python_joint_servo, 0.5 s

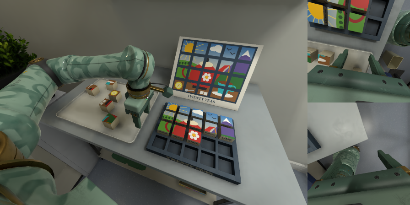R joints 84 77 -69 143 -130 115 -154, 350 -291 79, 0 0 -100, 0 -100 0, 110. L joints 91 55 -71 131 133 -125 37, 407 213 100, 0 -1 -100, -99 -14 0, 62. Torso joints 215. Base. Head 30 45. Camera 192 41 450, 61 35 -71, 50 -87 0
right.servo_j([1.458, 1.341, -1.211, 2.487, -2.274, 2.011, -2.679])
right.gripper.move(0.110)
left.servo_j([1.580, 0.958, -1.246, 2.291, 2.318, -2.176, 0.641])
left.gripper.move(0.062)
torso.move(0.215)
base.move(0.000, 0.000, 0.000)
head.move(0.525, 0.785)

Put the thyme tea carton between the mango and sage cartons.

right.servo_j([1.459, 1.340, -1.212, 2.486, -2.276, 2.014, -2.681])
left.servo_j([1.374, 1.454, -1.103, 2.367, 2.220, -1.993, 0.108])
